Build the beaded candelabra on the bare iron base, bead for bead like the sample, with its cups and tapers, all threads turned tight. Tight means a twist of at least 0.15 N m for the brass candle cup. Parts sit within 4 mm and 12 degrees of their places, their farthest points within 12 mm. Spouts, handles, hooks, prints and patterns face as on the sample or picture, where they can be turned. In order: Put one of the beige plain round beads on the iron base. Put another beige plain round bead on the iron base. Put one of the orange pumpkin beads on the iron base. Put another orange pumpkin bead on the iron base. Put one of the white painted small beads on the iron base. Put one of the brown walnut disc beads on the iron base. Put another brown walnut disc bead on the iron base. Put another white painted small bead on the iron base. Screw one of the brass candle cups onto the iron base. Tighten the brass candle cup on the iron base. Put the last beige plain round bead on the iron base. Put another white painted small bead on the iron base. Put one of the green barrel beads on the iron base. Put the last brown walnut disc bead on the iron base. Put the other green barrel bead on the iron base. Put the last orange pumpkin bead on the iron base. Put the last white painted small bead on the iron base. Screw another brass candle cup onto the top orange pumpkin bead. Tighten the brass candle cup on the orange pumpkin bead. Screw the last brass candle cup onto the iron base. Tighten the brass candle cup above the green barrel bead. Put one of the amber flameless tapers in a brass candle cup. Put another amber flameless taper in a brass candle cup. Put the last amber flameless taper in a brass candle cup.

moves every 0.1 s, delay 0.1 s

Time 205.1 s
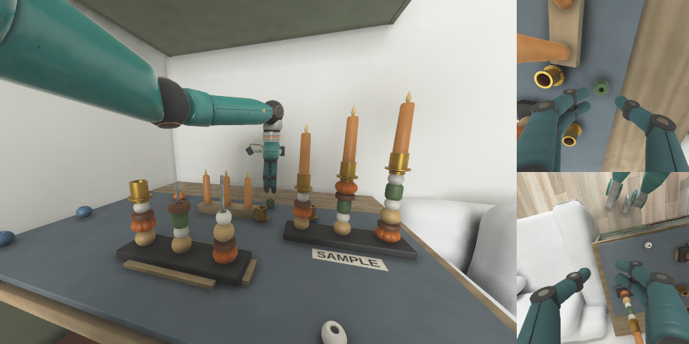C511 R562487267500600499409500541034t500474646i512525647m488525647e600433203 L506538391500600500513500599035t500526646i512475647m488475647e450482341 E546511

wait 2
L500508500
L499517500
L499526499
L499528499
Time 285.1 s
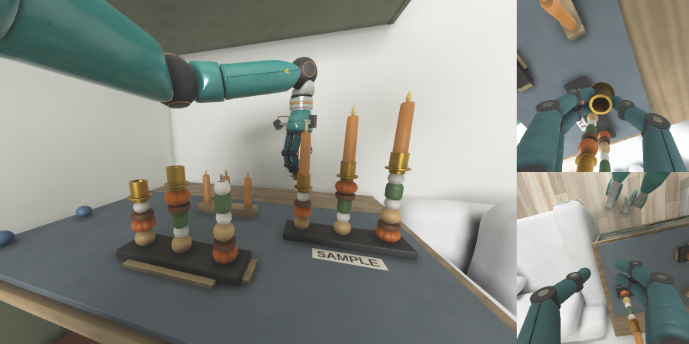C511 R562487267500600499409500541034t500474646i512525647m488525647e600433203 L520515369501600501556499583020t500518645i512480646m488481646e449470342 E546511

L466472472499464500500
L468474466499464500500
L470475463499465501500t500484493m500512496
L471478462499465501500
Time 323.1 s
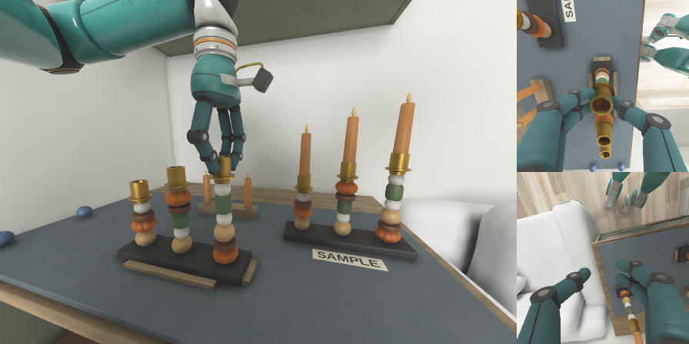C511 R562487267500600499409500541034t500474646i512525647m488525647e600433203 L482508321499600501455500411019t500518644i512481646m488483646e409459331 E546511

L501499500500531500500
L501499500500531500500
L501499500500527500500
L501499500499519500500
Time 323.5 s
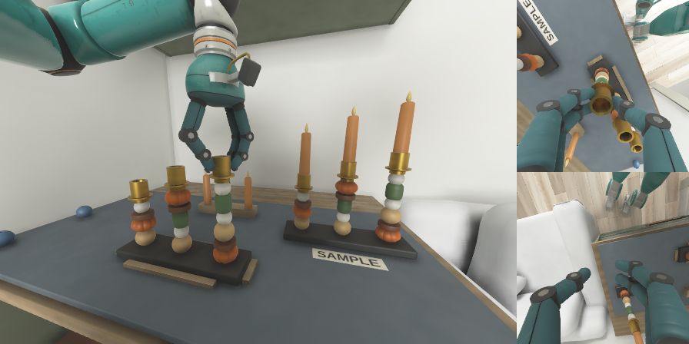C511 R562486267500600500409500541034t500474646i512525647m488525647e600433203 L481508321499600501422500438019t500519644i512481646m488483646e409461331 E546511

L501499500499513500500
L501499500500511500500
L500500500500499500500
hold
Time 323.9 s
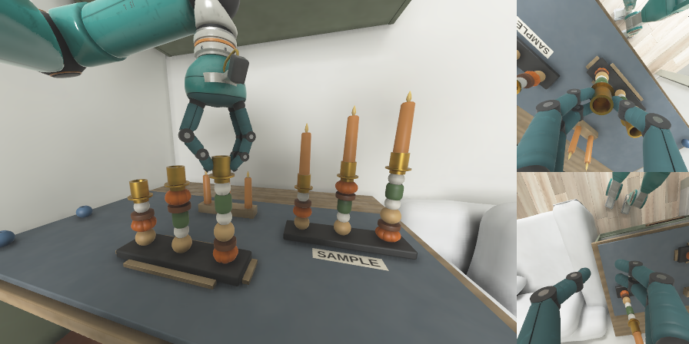C511 R562487267500600500409500541034t500474646i512525647m488525647e600433203 L481508321499600501415500447019t500519644i512481646m488484646e409461331 E546511

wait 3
Lt500474487i500522491m500520491
Lt500489496i500509497m500509497
Lt500501500i500499500m500499500
Lt500502500i500498500m500498500
Lt500502500i500497500m500497500
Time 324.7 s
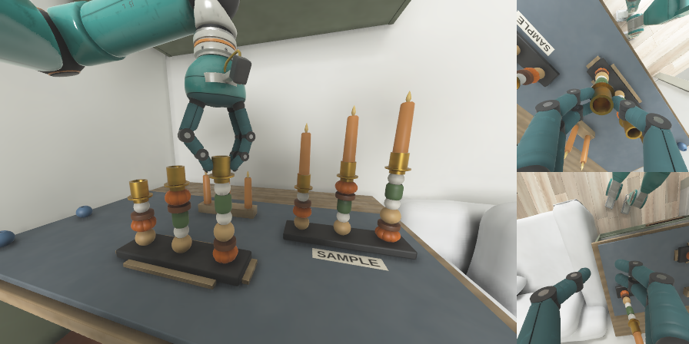C511 R562487267500600499409500541034t500474646i512525647m488525647e600433203 L481508321499600501417500445023t500521645i512479646m488482646e408461331 E546511

Lt500503500i500497500m500497500
Lm500497500
Li500499500
Lt500501500m500497500
Lt500501500i500499500m500497500
Lt500502500
hold
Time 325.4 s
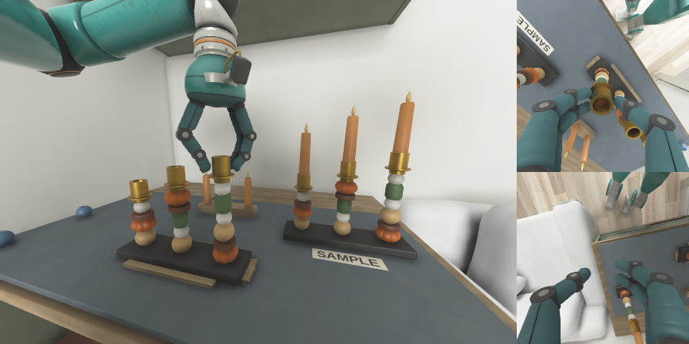C511 R562487267500600499409500541034t500474646i512525647m488525647e600433203 L481508321499600500417500445033t500525645i512476646m488476646e408461331 E546511

Lm500499500
hold
L500494500
L500487500
L500482502
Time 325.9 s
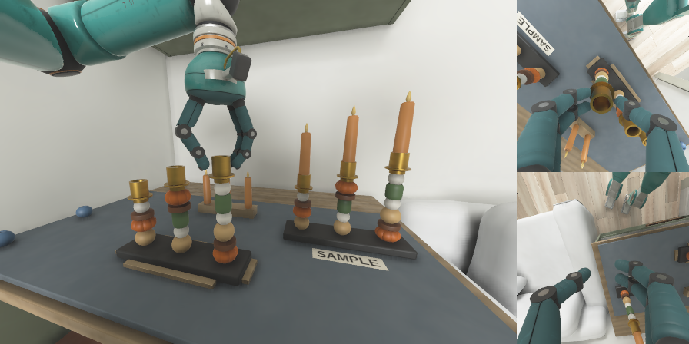C511 R562487267500600499409500541034t500474646i512525647m488525647e600433203 L481506321499600500417500445033t500526645i512475646m488475646e409460331 E546511

L498481505500499500500t500499500i500502500m500502500
L493485516500496500500i500501500
L487491530500493500500t500489497i500508498m500509498
L482498541500491500500t500499500i500500501m500501500
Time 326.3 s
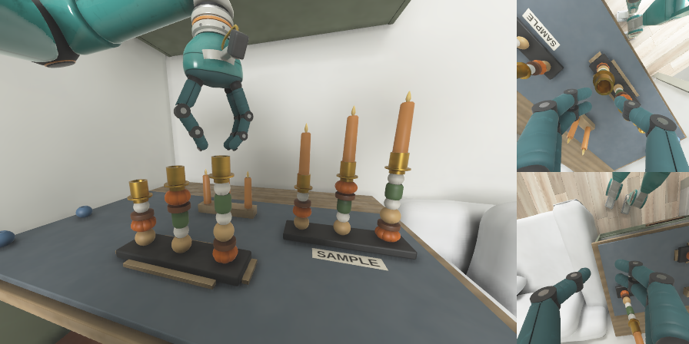C511 R562487267500600500409500541034t500474646i512525647m488525647e600433203 L478499328499600500420500440028t500523644i512478646m488478646e405455328 E546511

L480502548500489500500t500490497i500509498m500509498
L479505550500488500500t500503502i500499501m500498501
L479509550501488500500
L479512550501489500500
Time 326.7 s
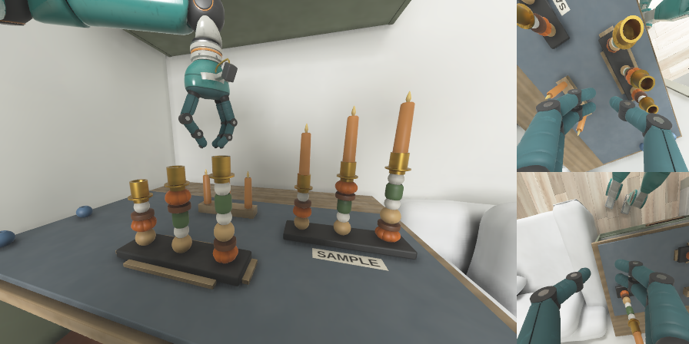C511 R562487267500600500409500541034t500474646i512525647m488525647e600433203 L469501349499600500431499427023t500521645i512481646m488481646e400444320 E546511

L479515549501489500500
L479518548501488500500
L480520547501488500500
L482521544500489500500
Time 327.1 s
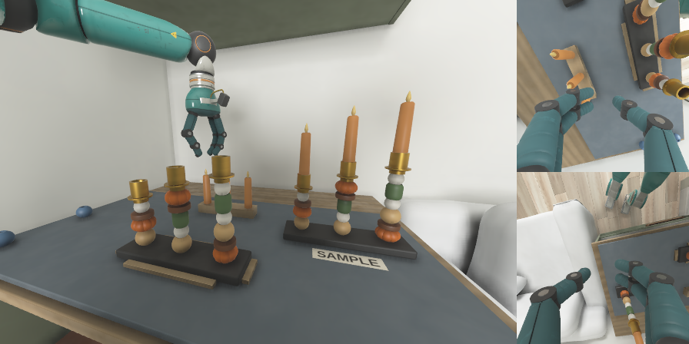C511 R562487267500600500409500541034t500474646i512525647m488525647e600433203 L459509370500600500445500417026t500523646i512479646m488479646e401450323 E546511

L484522540500490500500
L488518530501493500500
L492512519501495500500
L496505509
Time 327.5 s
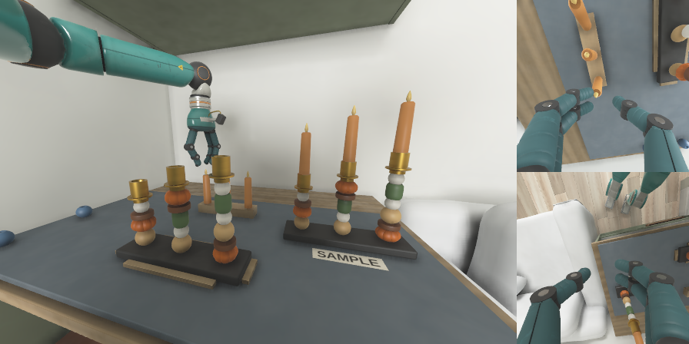C511 R562487267500600500409500541034t500474646i512525647m488525647e600433203 L453516383500600499455500411027t500523646i512479646m488479646e403460327 E546511

hold
L501500500
hold
hold
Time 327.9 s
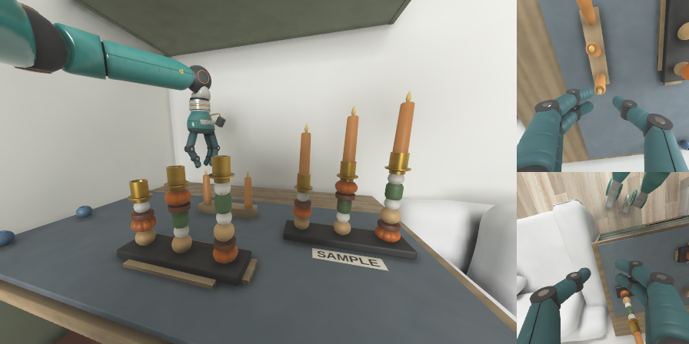C511 R562487267500600500409500541034t500474646i512525647m488525647e600433203 L453517384500600500455500411027t500523646i512479646m488479646e403460328 E546511

L500500500
L500502500
L500508501e501500501
L501517501e501502501
L501528501
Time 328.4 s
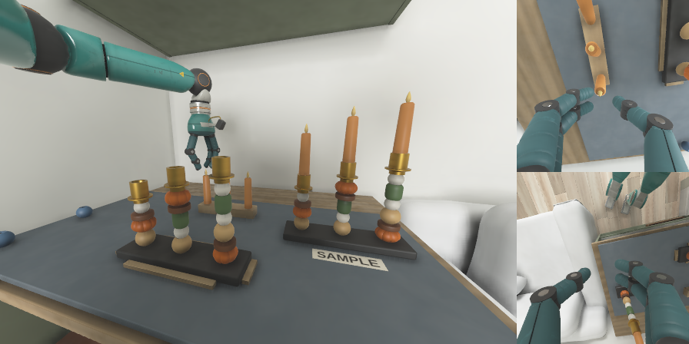C511 R562487267500600500409500541034t500474646i512525647m488525647e600433203 L453520384500600500455500411027t500523646i512479646m488479646e404461328 E546511

L500536499
L500531500
L500525500
L500517500
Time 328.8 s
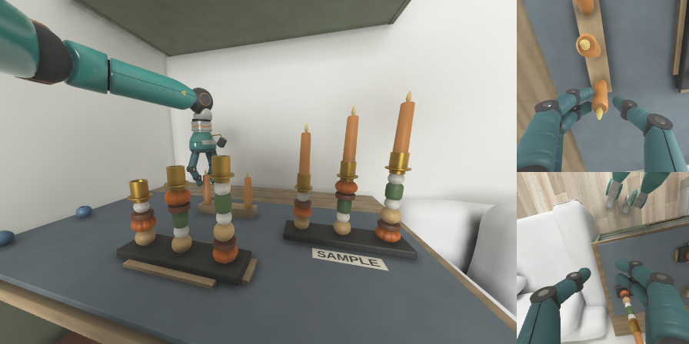C511 R562486267500600500409500541034t500474646i512525647m488525647e600433203 L453533384500600500455500411027t500523646i512479646m488479646e404466329 E546511

L500511500
hold
L500501500
Lt500497500i500502500m500502500
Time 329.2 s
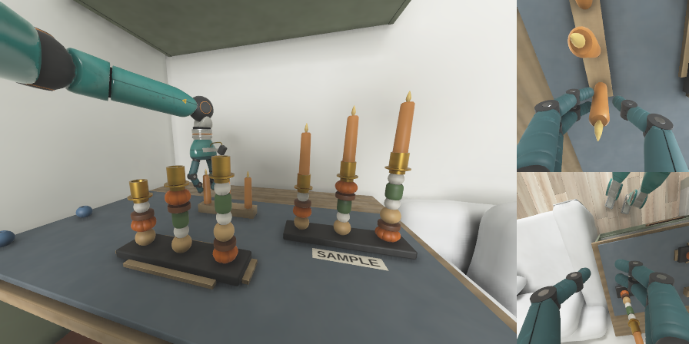C511 R562487267500600500409500541034t500474646i512525647m488525647e600433203 L453536384500600500455500411026t500523646i512479646m488479646e404467329 E546511

Lt500495500i500505500m500505500
Lt500495500
L500500500t500495500i500505500m500505500
Lt500498500i500501500m500501500
Lt500491497i500506498m500506498
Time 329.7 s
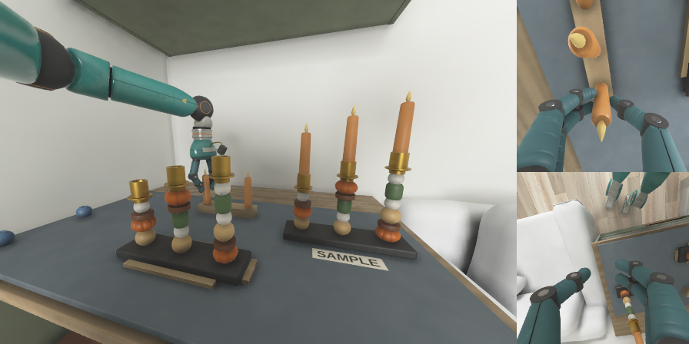C511 R562487267500600499409500541034t500474646i512525647m488525647e600433203 L453536384500600500455500411016t500517646i512484647m488484647e404467329 E546511

Lt500483492i500513495m500513495
Lt500476488i500519492m500519492
Lt500479489
Lt500478489i500519492
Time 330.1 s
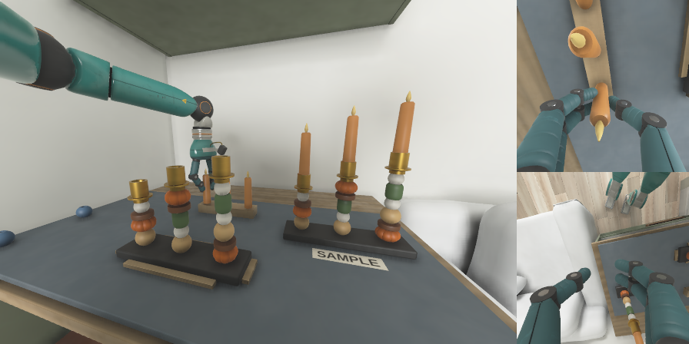C511 R562487267500600500409500541034t500474646i512525647m488525647e600433203 L453536384500600500455500411011t500514644i512485646m488486646e404467329 E546511

Lt500479489
Lt500479490
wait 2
L500494500
L500487500
L500473500t500480491i500518493m500516494
L500460500t500481491m500515494
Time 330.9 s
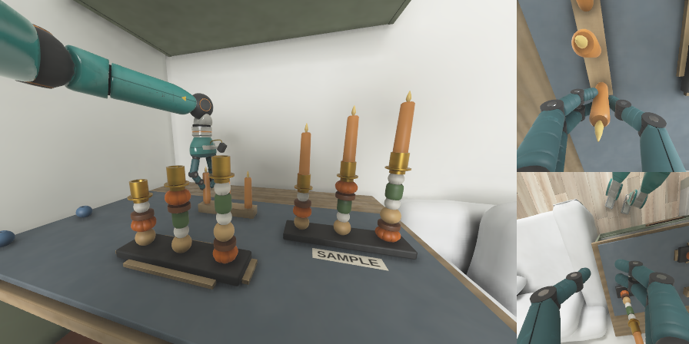C511 R562487267500600499409500541034t500474646i512525647m488525647e600433203 L453533384500600500455500411011t500514644i512485646m488486646e404464329 E546511

L500451500i500517493
L501448499500499501500
L504449492500497501500t500482491i500516493m500514494
L508453482500495500500
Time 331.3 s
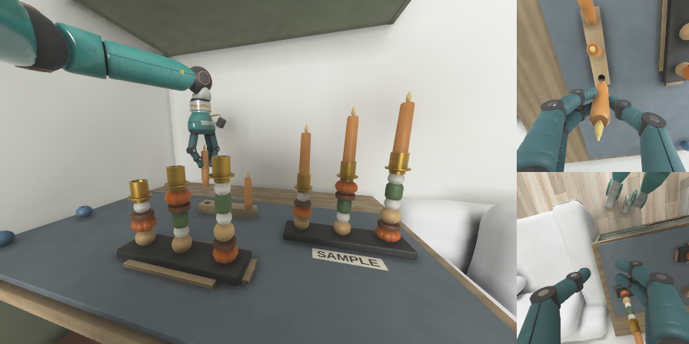C511 R562487267500600500409500541034t500474646i512525647m488525647e600433203 L454511383500600500456500410011t500514645i512485646m488486646e404458328 E546511

L512460471500493500500t500483492
L515465463500490500500m500513495
L515470458499489500500
L512473455499488500500
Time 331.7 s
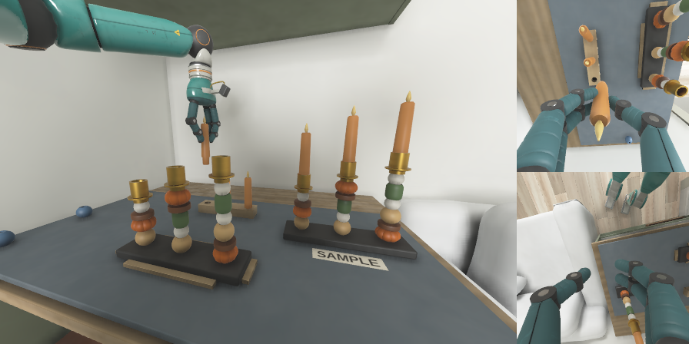C511 R562487267500600499409500541034t500474646i512525647m488525647e600433203 L459494370500600501468501405011t500514645i512485646m488486646e402449324 E546511

L507478451499488500500
L501482449499488500500
L493488449499487500500e485457457
L486495451499487499500e483460450
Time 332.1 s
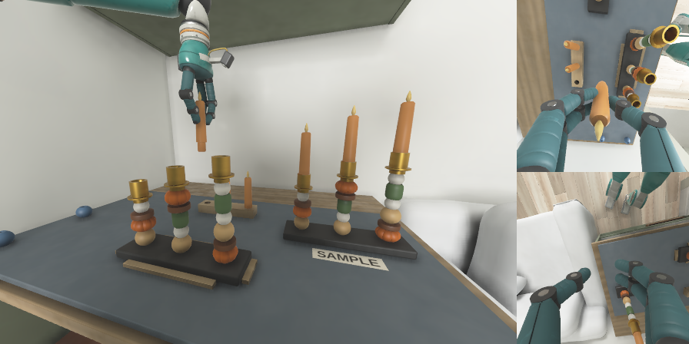C511 R562487267500600499409500541034t500474646i512525647m488525647e600433203 L462486349499600500485500401011t500514645i512485646m488486646e397433310 E546511

L474504460499487499500e480471447
L464512470500486500500e475488450
L459519481499486500500e473505461
L459520490499488500500e473515470
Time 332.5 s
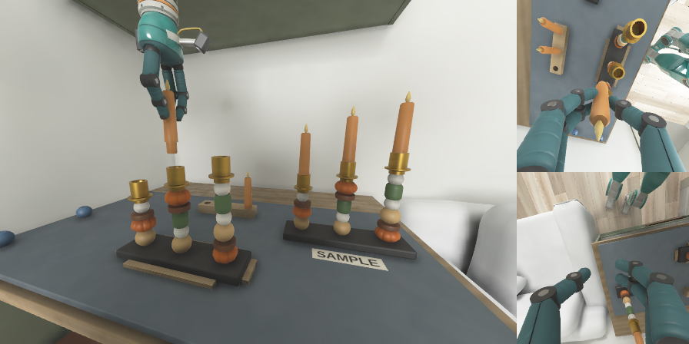C511 R562487267500600499409500541034t500474646i512525647m488525647e600433203 L450488333499600501505501400011t500514645i512485646m488486646e387427289 E546511

L468517496500492500500e480516480
L479512499500495500500e487513490
L490506501e494508497
hold
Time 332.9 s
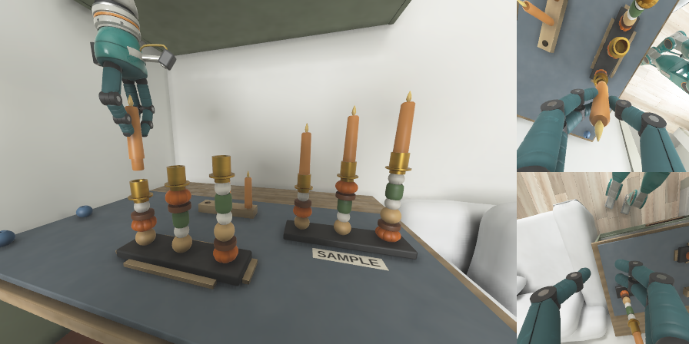C511 R562487267500600500409500541034t500474646i512525647m488525647e600433203 L438495331500600500516500401011t500514645i512485646m488486646e381433283 E546511

L500501500
hold
hold
L500501500
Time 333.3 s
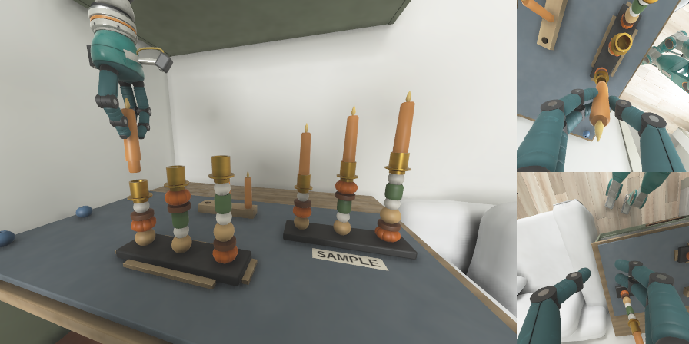C511 R562487267500600500409500541034t500474646i512525647m488525647e600433203 L438495331500600500516500401011t500514645i512485646m488486646e381433283 E546511

L501502500
L501504500501500500500
L501505500502499500500
L500505499
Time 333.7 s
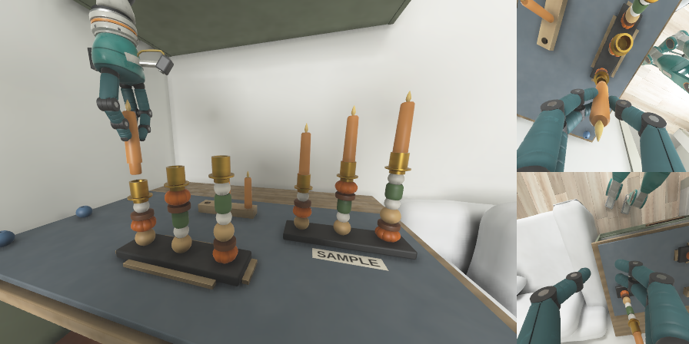C511 R562487267500600499409500541034t500474646i512525647m488525647e600433203 L438497331500600502517502401011t500514645i512485646m488486646e381432283 E546511

L500505499501500500500
L500506500
L500506500501500500500
L501505500
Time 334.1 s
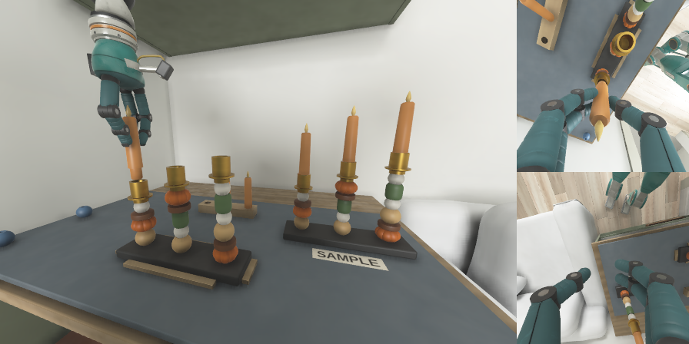C511 R562487267500600499409500541034t500474646i512525647m488525647e600433203 L438499331500600503517503401011t500514645i512485646m488486646e381432282 E546511

L500505500
L500506500
L500505500
L500506500
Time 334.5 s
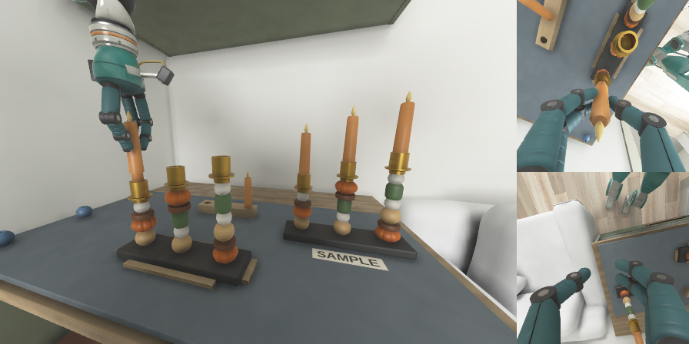C511 R562487267500600500409500541034t500474646i512525647m488525647e600433203 L438501331500600503517503401011t500514645i512485646m488486646e381432283 E546511

L500507500
L500508500
L500508500
L500508500
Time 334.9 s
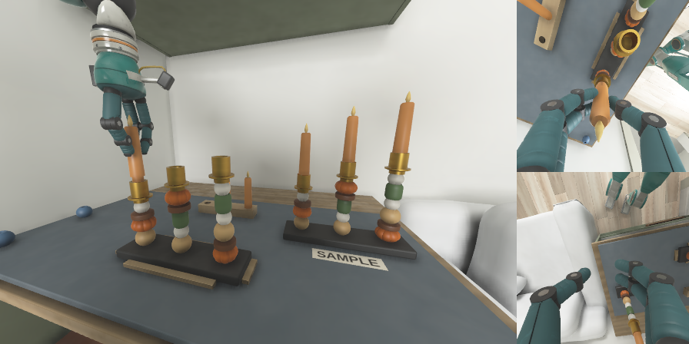C511 R562487267500600500409500541034t500474646i512525647m488525647e600433203 L438503331500600503517503401011t500514645i512485646m488486646e381432283 E546511

L500507500
L500507500
L500508500
L500508500
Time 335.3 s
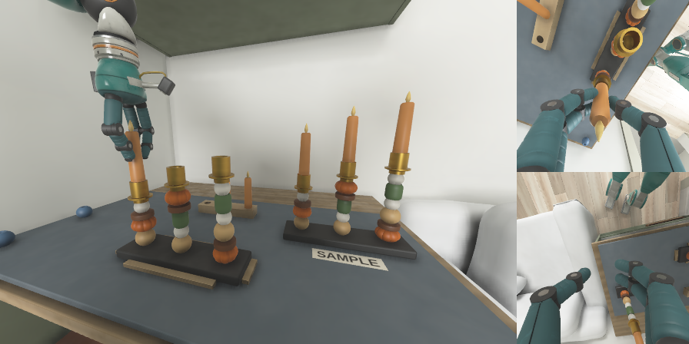C511 R562487267500600500409500541034t500474646i512525647m488525647e600433203 L438505331500600504517504402011t500514644i512485646m488486646e381432284 E546511

L500500500i500517493m500514494
hold
hold
hold
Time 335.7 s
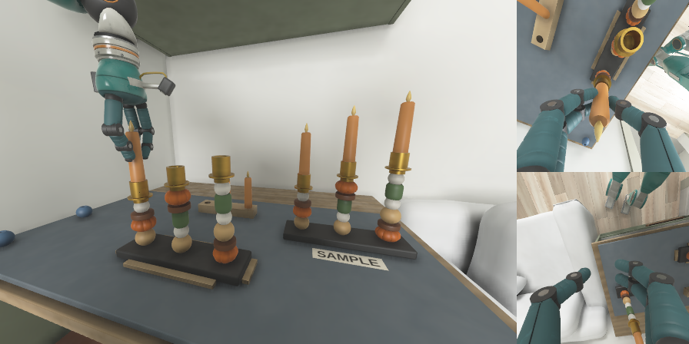C511 R562487267500600499409500541034t500474646i512525647m488525647e600433203 L438505331500600503517503401011t500514644i512485646m488486646e381432284 E546511

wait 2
Lt500486494i500514495m500512496
L500501499t500494498i500506498m500505498
Lt500501500i500499500m500499500
Lt500502500i500498500m500498500
Lt500503500i500497500m500497500
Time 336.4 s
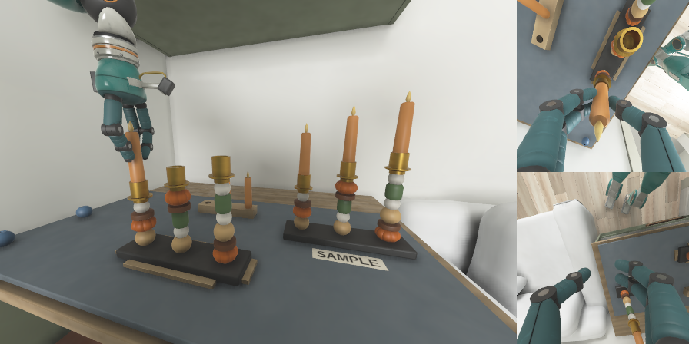C511 R562487267500600500409500541034t500474646i512525647m488525647e600433203 L438505331500600503517503401015t500516645i512483646m488484646e381432283 E546511

Lt500504500i500496500m500496500
L500500500
Lm500497500
Lt500502500
Lt500502500
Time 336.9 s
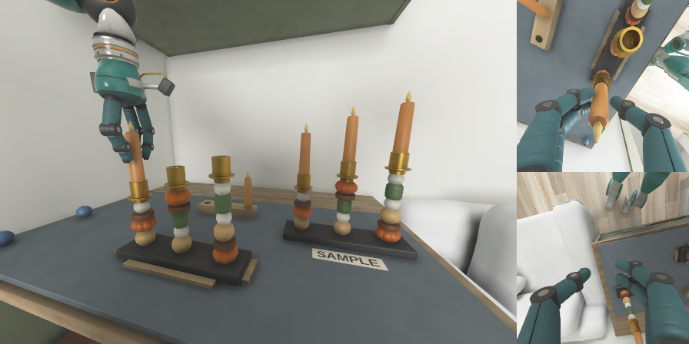C511 R562487267500600500409500541034t500474646i512525647m488525647e600433203 L438505331500600503517503401024t500520645i512479646m488480646e381432283 E546511

Lm500499500
Lt500502500
hold
L501500500
L505498501
L512496502
L522491503
